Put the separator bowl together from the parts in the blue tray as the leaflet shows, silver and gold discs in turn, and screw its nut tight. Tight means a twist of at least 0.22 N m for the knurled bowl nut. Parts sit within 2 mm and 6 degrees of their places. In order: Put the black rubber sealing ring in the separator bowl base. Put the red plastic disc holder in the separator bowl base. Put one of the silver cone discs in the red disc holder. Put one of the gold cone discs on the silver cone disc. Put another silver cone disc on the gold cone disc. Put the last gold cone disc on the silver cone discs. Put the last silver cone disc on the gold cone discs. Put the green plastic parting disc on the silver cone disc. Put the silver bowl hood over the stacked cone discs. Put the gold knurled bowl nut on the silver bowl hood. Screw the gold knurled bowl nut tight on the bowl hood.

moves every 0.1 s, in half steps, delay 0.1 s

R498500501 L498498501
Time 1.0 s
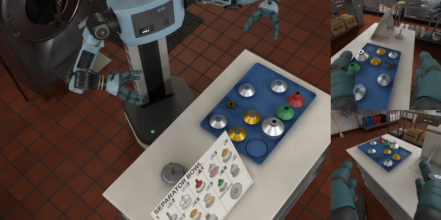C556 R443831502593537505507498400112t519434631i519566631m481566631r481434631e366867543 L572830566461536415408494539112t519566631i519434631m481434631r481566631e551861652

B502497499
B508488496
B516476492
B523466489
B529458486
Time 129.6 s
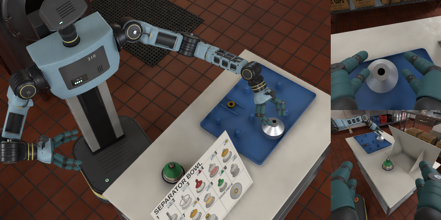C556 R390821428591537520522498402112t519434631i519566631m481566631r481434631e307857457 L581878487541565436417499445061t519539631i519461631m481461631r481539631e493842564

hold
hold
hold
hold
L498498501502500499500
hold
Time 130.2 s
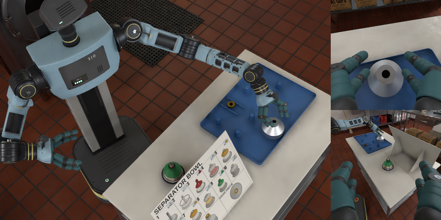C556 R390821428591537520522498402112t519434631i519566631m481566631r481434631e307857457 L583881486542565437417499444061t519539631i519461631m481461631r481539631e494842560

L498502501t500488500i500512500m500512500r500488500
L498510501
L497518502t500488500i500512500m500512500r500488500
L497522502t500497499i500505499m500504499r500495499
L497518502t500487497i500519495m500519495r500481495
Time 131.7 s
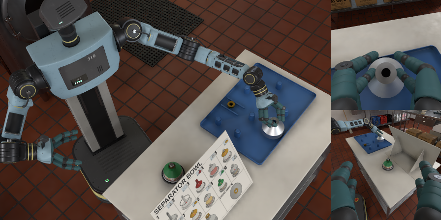C556 R390821428591537520522498403112t519434631i519566631m481566631r481434631e307857457 L583885487542566438417500444027t519522631i519479631m481474632r481527632e493843559

L488478501500504500500
L473456500500508500500m500507498r500491498
L442440499500516500500m500508498
L408436497500520500500r500491497
L378442494498524501500m500509498r500490497
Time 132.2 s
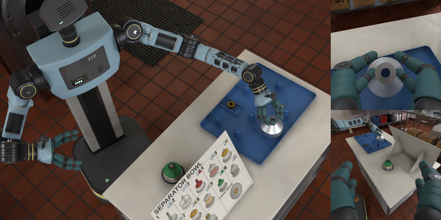C556 R390821428591537520522498403112t519434631i519566631m481566631r481434631e307857457 L580880486540566436415500447028t519522631i519478631m481474632r481526632e493843564

L361452491498526501500m500510498r500490497
L356462491498526501500m500510497r500489497e476490585
L354466489500524500500m500511497
L354470485501524502500m500512497r500489497
L354470479500524503500m500512497r500488497
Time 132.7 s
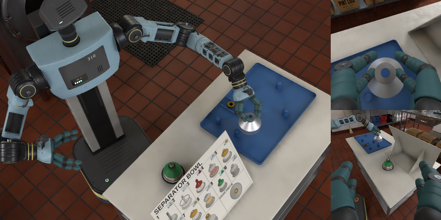C556 R390821428591537520522498403112t519434631i519566631m481566631r481434631e307857457 L553870485530565431408501461028t519522631i519478631m481474632r481525632e488842582

L356470471500524503500m500513496r500488496
L358468464500524503500r500487496
L362468453498524501500m500514496
L365468446498524501500m500514496
L371468434498524501500m500515496r500486496
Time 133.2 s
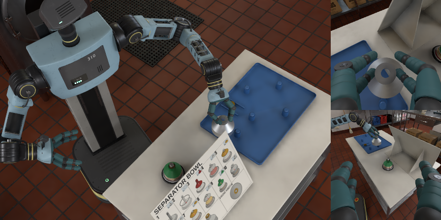C556 R390821428591537520522498403112t519434631i519566631m481566631r481434631e307857457 L524865479519566427403500476028t519522631i519478631m481475632r481525631e485842589

L376468428500522500500
L382468419500522500500m500516495r500485495
L384468412498522501500
L389468405498524501500r500484495
L393470403498524501500m500517495
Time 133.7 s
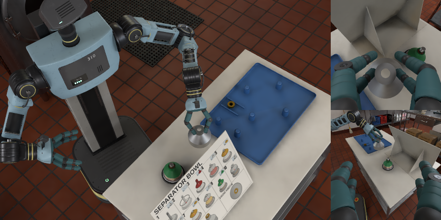C556 R390821428591537520522498402112t519434631i519566631m481566631r481434631e307857457 L499859463508566425400500490028t519522631i519478631m481475631r481525631e488845577

L395474403498526501500r500483495
L399482408500526500500m500518495
L413492420500520500500
L430504437499514498500m500519494r500482495
L450518457
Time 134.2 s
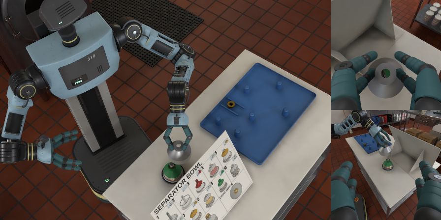C556 R390821428591537520522498402112t519434631i519566631m481566631r481434631e307857457 L478855444495566425400500507028t519522631i519478631m481475631r481525631e487851555

L468526474498504501500r500481495
L483522488498502501500m500520494r500481494
Lr500480494
L497504500
Lm500521493r500479494
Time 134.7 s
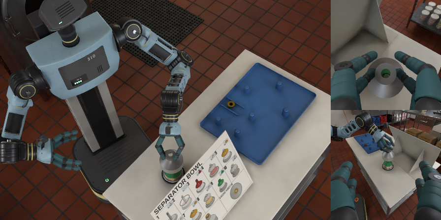C556 R390821428591537520522498402112t519434631i519566631m481566631r481434631e307857457 L471859438492566425401500510028t519522631i519478631m481475631r481525631e484854549

hold
Lr500479493
L498504501m500522493r500478493
L497518502
L496532501m500523492
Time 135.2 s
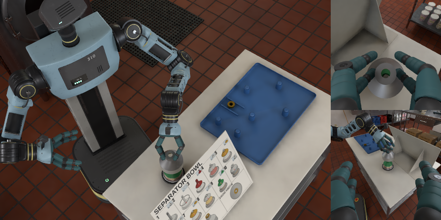C556 R390821428591537520522498402112t519434631i519566631m481566631r481434631e307857458 L471860438492566425401500510028t519522631i519478631m481475631r481525632e484854549

L497544502r500477492
L498548501
L500552503m500524492
L500552503r500476492e492508513
L500554503r500476491e492508513
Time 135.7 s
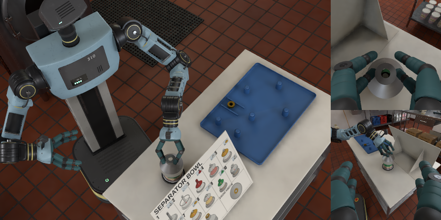C556 R390821428591537520522498402112t519434631i519566631m481566631r481434631e307857457 L471868438492566425401500510028t519522631i519478631m481475631r481525632e482856551

L500552503m500525491e491508512
L500550503r500475491e490510510
L498544504
L498534504
L500522503m500526490r500474490
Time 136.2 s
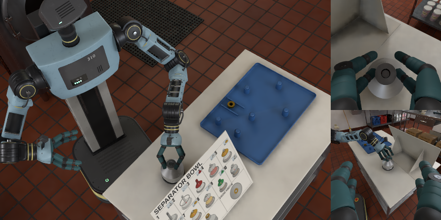C556 R390821428591537520522498402112t519434631i519566631m481566631r481434631e307857458 L471879438492566425401500510028t519522631i519478631m481476631r481525632e480858554

hold
hold
L498500501m500527490r500473490
hold
Lr500473489
L500498503t500503500i500497500m500525490r500475490
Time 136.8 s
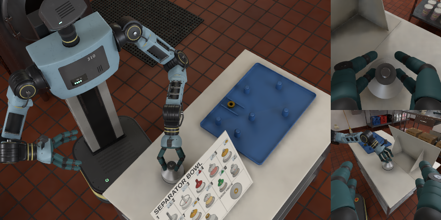C556 R390821428591537520522498402112t519434631i519566631m481566631r481434631e307857458 L471882438492566425401500510028t519522631i519478631m481476631r481524632e479859554

Lt500514500i500486500m500514494r500486494
L500496503t500513500m500512494r500488494
Lm500510495r500490495
Lm500508496r500492496
Lm500506497r500494497
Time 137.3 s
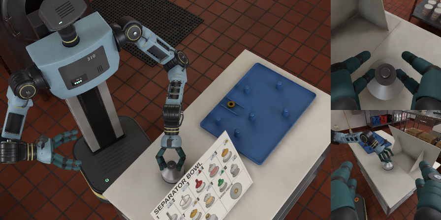C556 R390821428591537520522498402112t519434631i519566631m481566631r481434631e307857458 L471882438492566425401500510054t519535631i519465631m481475630r481525630e479859555

Lm500505498r500496498
Lm500503499r500498499
Lm500501500r500499500
Lm500499501r500501501
Lm500497501r500503501
Lm500496501r500504501
Lm500494501r500507501
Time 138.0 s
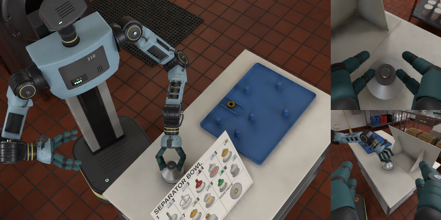C556 R390821428591537520522498402112t519434631i519566631m481566631r481434631e307857458 L471882438492566425401500510055t519536631i519464631m481473630r481527630e479859555

Lm500493501r500507501
Lm500494501
hold
Lr500502500
hold
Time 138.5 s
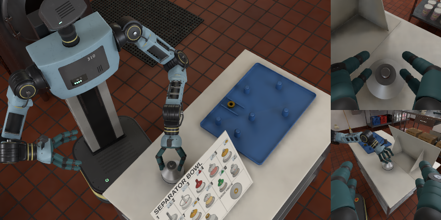C556 R390821428591537520522498402112t519434631i519566631m481566631r481434631e307857458 L471882438492566425401500510055t519536631i519464631m481465631r481535631e479859554

hold
L506492521500496500500t500503500i500497500m500496500r500504500
L511484542500490500500
L520486567501480502500m500497500
L525492586504468502500
L532502606504460502500
L536508618505456504500
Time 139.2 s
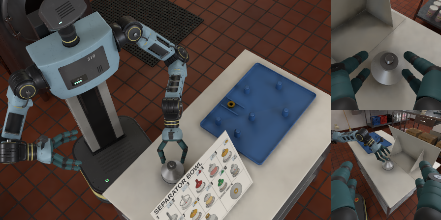C556 R390821428591537520522498403112t519434631i519566631m481566631r481434631e307857458 L474880447499566425400499501061t519538631i519462631m481461631r481539631e480858563

L539514626504456502500e488474614
L541516629506458501500
L549516628506458501500
L553516625506458501500
L564518619506458501500
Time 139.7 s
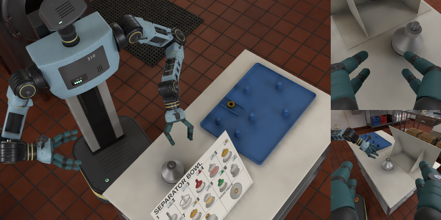C556 R390821428591537520522498403112t519434631i519566631m481566631r481434631e307857457 L482883472520569430404498471061t519539631i519461631m481461631r481539631e477853586

L573518615507458502500
L584518609507456502500
L591518604506456501500e459474556
L599518596506456501500
L606518588506456501500
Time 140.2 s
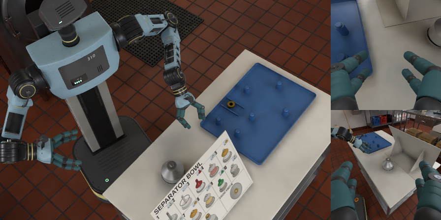C556 R390821428591537520522498403112t519434631i519566631m481566631r481434631e307857457 L498886495537571441417497444061t519539631i519461631m481461631r481539631e469845603

L613518581506456501500e483500510
L616518575506458501500e494502502
L618518571506456501500e504508492
L616518568506456501500e510512483
L608518561506458501500e514514479
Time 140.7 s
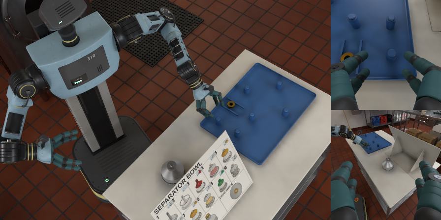C556 R390821428591537520522498402112t519434631i519566631m481566631r481434631e307857457 L521890511551574456437498423061t519539631i519461631m481461631r481539631e466844606

L595518554506464501500e516512478
L575520544503474500500e514508482
L554518532
L530514520
hold
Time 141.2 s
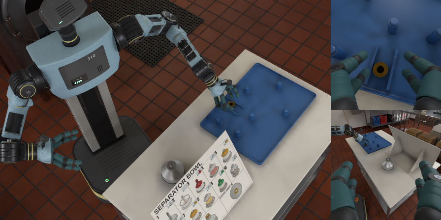C556 R390821428591537520522498402112t519434631i519566631m481566631r481434631e307857457 L540895521558576471456499410061t519539631i519461631m481461631r481539631e469846603

L504502505
hold
hold
hold
L498508501t500488500i500512500m500512500r500488500
L498516501
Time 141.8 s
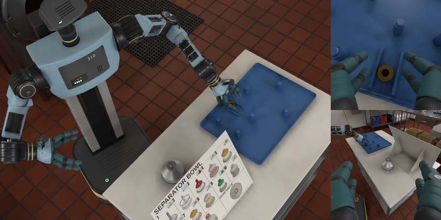C556 R390821428591537520522498402112t519434631i519566631m481566631r481434631e307857457 L542896522559575471456500410061t519538631i519462631m481461631r481539631e469846603

L498520501t500488500i500512500m500512500r500488500
L500520503t500489500i500512500m500513500r500488500
Lt500495500i500505500m500506500r500490500
Lt500495500i500505500m500506500r500499500
Lt500497499i500505499m500507498r500494499
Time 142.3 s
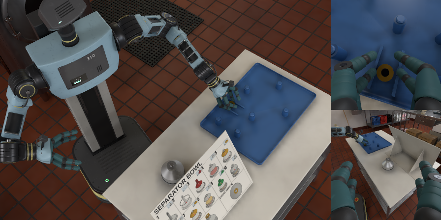C556 R389821428591537520522498402112t519434631i519566631m481566631r481434631e307857457 L542898522559575471456500410028t519522631i519477631m481474632r481528632e468847602

Lt500488495i500519493m500522492r500479493
Lt500479490i500532484m500536483r500464484
Lt500477488i500535478m500543476r500455477
Lt500486493i500521486m500542477r500457479
Lt500495498i500509495m500535484r500464485
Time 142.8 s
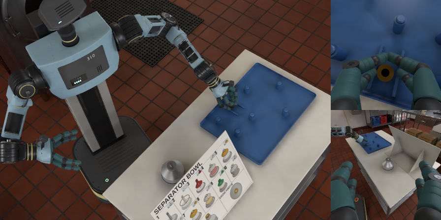C556 R390821428591537520522498403112t519434631i519566631m481566631r481434631e307857457 L542898522559575471456500410000t519508626i519497624m481475631r481529631e468847602

Lt500501501i500501500m500526490r500473491
Lt500507503i500491504m500516495r500483496
Lt500512505i500483506m500507499r500493499
Lt500511504
L500500503i500488503m500506499r500494499
L500480503t500507500i500490501m500501499r500497499
L501466502501504502500t500510500i500488501m500496499r500501499e510480510
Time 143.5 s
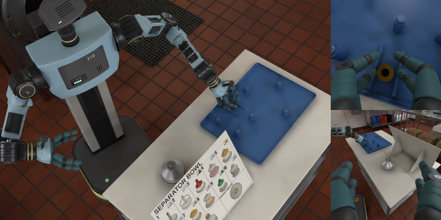C556 R390821428591537520522498402112t519434631i519566631m481566631r481434631e307857457 L542898522559575471456500410024t519521631i519481630m481475632r481529631e468847602

L500460500500516500500t500510500i500489501m500494500r500502500e513468518
L497466500501528502500m500494500
L497478500503538500500i500497500
L499484498503544500500i500499500
L499488498501548502500r500501500
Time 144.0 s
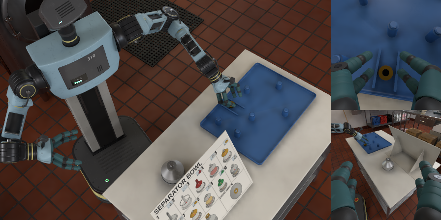C556 R390821428591537520522498403112t519434631i519566631m481566631r481434631e307857457 L542892522553576463443501418046t519531631i519469631m481469631r481530631e471841605

L499490498501548502500
L499490498501548502500e513470508
L499490498501548502500e512478503
L499490498501548502500e508496497
L499492498501550502500e508502491
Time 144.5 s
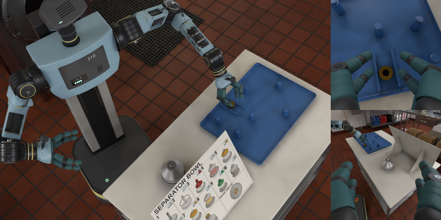C556 R390821428591537520522498403112t519434631i519566631m481566631r481434631e307857457 L541890521537578449418501442046t519531631i519469631m481469631r481531631e474833608

L497492500501550502500
L497494500501550502500
L496496498501550502500
L496496498501550502500
L497496500502550499500
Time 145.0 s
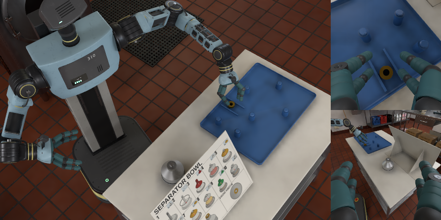C556 R390821428591537520522498402112t519434631i519566631m481566631r481434631e307857458 L541890521516579440403500474046t519531631i519469631m481469631r481531631e476833606

L497498500502550499500
L496498501502550499500
L496500501502548499500
L496500501502548499500
L496502501502548499500
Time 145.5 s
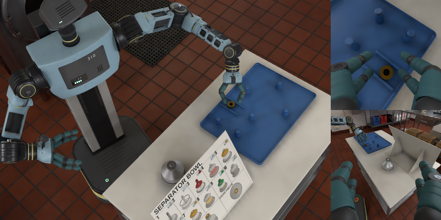C556 R390821428591537520522498402112t519434631i519566631m481566631r481434631e307857458 L540890521495579439400500509046t519531631i519469631m481469631r481531631e482832600

L496504501502548499500
L497504502502548499500
L497504502502548499500
L497502502503550500500
L497502502503550500500
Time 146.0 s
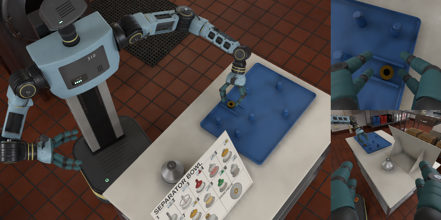C556 R390821428591537520522498402112t519434631i519566631m481566631r481434631e307857458 L539891521475580445410501543046t519531631i519469631m481469631r481531631e489830592

L497504502502548499500
L496506501502546499500
L496512501502538499500
L496522501502524499500
L496526501502512499500
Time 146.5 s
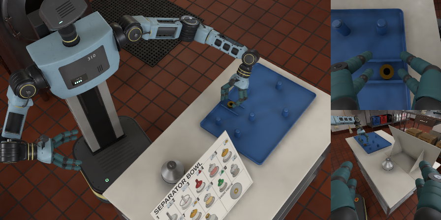C556 R390821428591537520522498402112t519434631i519566631m481566631r481434631e307857458 L538893521459580457428500569046t519531631i519469631m481469631r481531631e494833581

hold
L497508500
hold
hold
hold
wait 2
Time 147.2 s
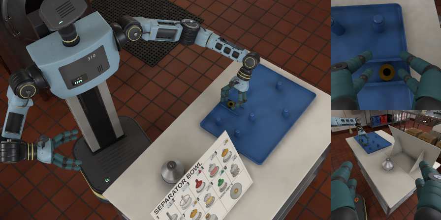C556 R390821428591537520522498402112t519434631i519566631m481566631r481434631e307857458 L538896521458581459430500572046t519531631i519469631m481469631r481531631e494835577

hold
L496498501
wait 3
L500506500
L500514500
L499518498
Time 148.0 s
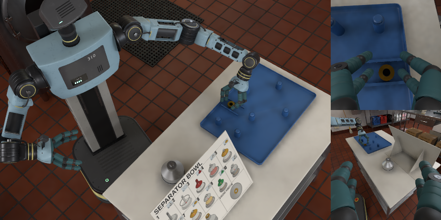C556 R390821428591537520522498403112t519434631i519566631m481566631r481434631e307857458 L538896521458581459430500572046t519531631i519469631m481469631r481531631e494835577

L497518500
L498512501
hold
hold
hold
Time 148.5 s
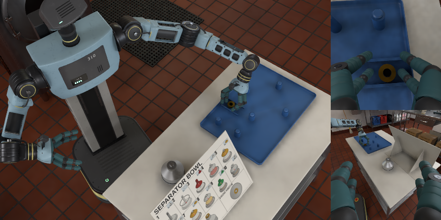C556 R390821428591537520522498402112t519434631i519566631m481566631r481434631e307857458 L538900521458581459430500572046t519531631i519469631m481469631r481531631e494837576

Lt500495500i500506500m500506500r500494500
Lt500488500i500512500m500512500r500488500
hold
Lt500493498i500511497m500511497r500488497
L497500500t500485494i500525490m500526489r500473489
Lt500477489i500535480m500539479r500460478
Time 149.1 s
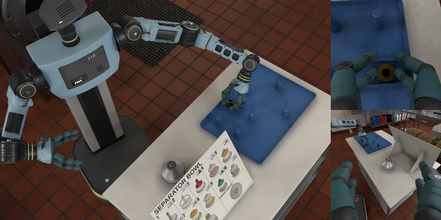C556 R390821428591537520522498403112t519434631i519566631m481566631r481434631e307857458 L538899521458581459430500572024t519520630i519480630m481477631r481523632e494837576

Li500530482m500539478r500460477
Lt500491496i500513492m500535482r500464481
Lt500511506i500482508m500502501r500497500
Li500481508
Lt500510504m500503501r500496500
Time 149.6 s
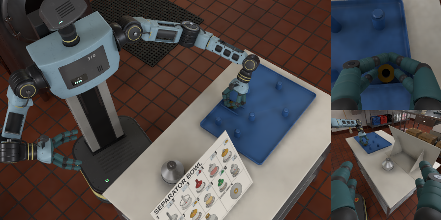C556 R390821428591537520522498403112t519434631i519566631m481566631r481434631e307857458 L538900521458581459430500572000t519510627i519497624m481479631r481522631e494837575

Li500491503m500505500r500494500
Lm500506499r500493499
Lr500492499
Lm500507498
R505508504 L497488500t500499500i500501500m500508498r500491498
R519524506500504497500 L494468495500496500500m500509498r500490498
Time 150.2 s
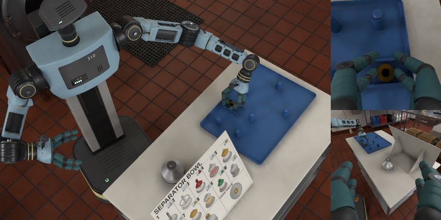C556 R390821428591537520522498403112t519434631i519566631m481566631r481434631e307857458 L538899521458581459430500572023t519520631i519480631m481477632r481523632e494837576

R538546511501506494500 L484444482500494500500
R558570517501510494500 L465426464500490500500m500510497r500489497
R570586520500512493500 L446422441500486500500m500511497e499462548
R578594521501512492500 L430432420498482501500r500488496
R583596520501512492500 L419446406498480501500m500512497
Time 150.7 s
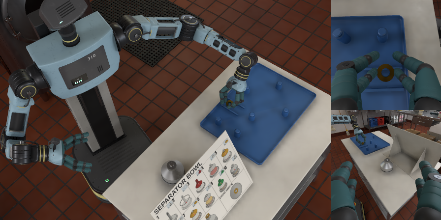C556 R399831430593534516518498402112t519434631i519566631m481566631r481434631e309862465 L534889516461581457427500568021t519519631i519481631m481478632r481522632e493832583

R584598522501514492500 L415460399498480501500r500487495
R584600522501514492500 L412468396498482501500m500513496
R582600523501514492500e538532567 L411474394497482502500m500514496r500486495
R584600522501514492500e542528563 L410476393497482502500
R585600524500514493500e547526560 L411476394497482502500m500515495r500485495
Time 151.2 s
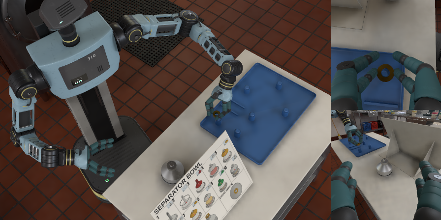C556 R417852434596528508509498400112t519434631i519566631m481566631r481434631e315870477 L517881495467582453418500558021t519519631i519481631m481477632r481522632e493831585

R585600524500514493500e548520554 L411476394497482500500m500516495
R582600523501514494500e550518550 L410476393497482500500
R582600523502514493500e554514545 L411474392497482500500m500517494r500484495
R584600522502514493500e557510540 L411474392497482500500
R584600522501514492500e561506534 L410474393497482500500m500518494r500483494
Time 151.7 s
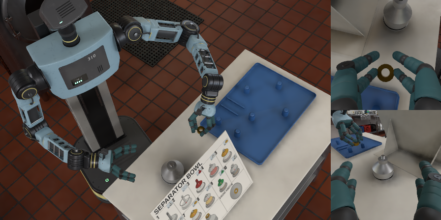C556 R435872438597523499500499400112t519434631i519566631m481566631r481434631e325874488 L500877474473581449412500547021t519519631i519481631m481478632r481522632e493838575

R581596522500514493500e560504527 L410476393497482500500
R570584520501512494500e557502520 L410476393497480500500m500518494r500482494
R553566518500510497500 L411478394500480500500m500519493
R534544512 L417480402500480500500r500481493
L428486414499484498500m500520493r500480493
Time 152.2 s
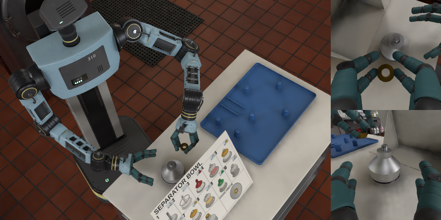C556 R451890442598518491491500400112t519434631i519566631m481566631r481434631e337875494 L482873452479581445406499535021t519519631i519481631m481478632r481522632e491846556

L442494433499488498500
L457502450m500520493r500479493
L470504467m500521492
Lr500478492
Lm500522492
